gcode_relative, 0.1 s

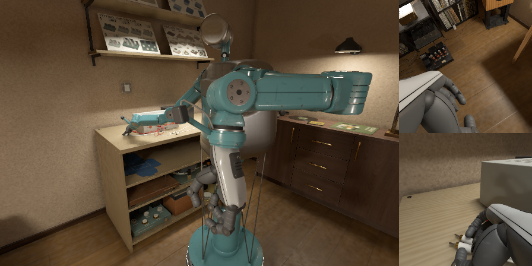R 568 -627 832, 63 -24 -74, -35 -94 0, 13, tips 18 28 106, 17 67 108, 6 44 74. L 336 593 1028, 43 -33 -84, 38 -78 50, 12, tips 17 -28 106, 17 -66 108, 6 -44 74. Base. Camera 421 883 1276, -26 -92 -29, -96 27 1

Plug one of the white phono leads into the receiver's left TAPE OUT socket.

T1 G91 G1 X-0.1 Y0.1 Z-2.0 A0.0 B0.0 C0.0 S12.9
